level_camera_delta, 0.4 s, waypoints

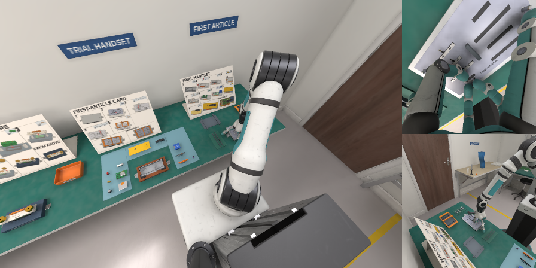R 271 803 557, 6 100 0, 28 -1 -96, 14, tips 0 -15 132, 112 -37 129, 9 12 132, -10 12 132, -112 -36 130. Base. Camera 816, 0 82 57, 100 0 0

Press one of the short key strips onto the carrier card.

R494496499500500500499t500500500i501500500m499500500r501500500l499500500
